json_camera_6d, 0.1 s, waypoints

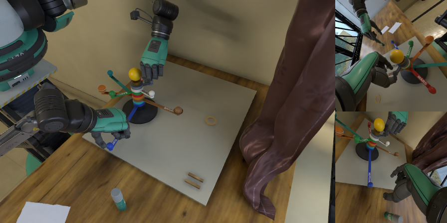R -145 71 596, 0 68 74, 76 -48 44, 37, tips 15 11 124, 15 82 125, 6 44 75, -10 40 66, -21 39 60. L -59 -116 749, 0 67 74, 37 -69 62, 12, tips 15 -28 124, 15 -66 125, 7 -44 74, -10 -40 66, -22 -39 59. Base. Camera 641, 0 -68 -74
{"right": {"position": [-0.145, 0.071, 0.596], "rotation": [-0.655, -0.557, 0.511, 0.756, -0.483, 0.442], "gripper": 0.037, "thumb": [0.015, 0.011, 0.124], "index": [0.015, 0.082, 0.125], "middle": [0.006, 0.044, 0.075], "ring": [-0.010, 0.040, 0.066], "little": [-0.021, 0.039, 0.060]}, "left": {"position": [-0.059, -0.116, 0.749], "rotation": [-0.930, -0.275, 0.243, 0.367, -0.690, 0.623], "gripper": 0.012, "thumb": [0.015, -0.028, 0.124], "index": [0.015, -0.066, 0.125], "middle": [0.007, -0.044, 0.074], "ring": [-0.010, -0.040, 0.066], "little": [-0.022, -0.039, 0.059]}, "base": [0.000, 0.000, 0.000]}

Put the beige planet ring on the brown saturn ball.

{"right": {"position": [-0.145, 0.070, 0.596], "rotation": [-0.656, -0.557, 0.510, 0.755, -0.483, 0.444], "gripper": 0.036, "thumb": [0.015, 0.011, 0.124], "index": [0.015, 0.082, 0.125], "middle": [0.006, 0.044, 0.074], "ring": [-0.010, 0.040, 0.066], "little": [-0.021, 0.039, 0.060]}, "left": {"position": [-0.050, -0.120, 0.741], "rotation": [-0.930, -0.276, 0.242, 0.367, -0.691, 0.622], "gripper": 0.013, "thumb": [0.015, -0.027, 0.124], "index": [0.015, -0.066, 0.125], "middle": [0.007, -0.044, 0.075], "ring": [-0.010, -0.040, 0.066], "little": [-0.021, -0.039, 0.058]}, "base": [0.000, 0.000, 0.000]}
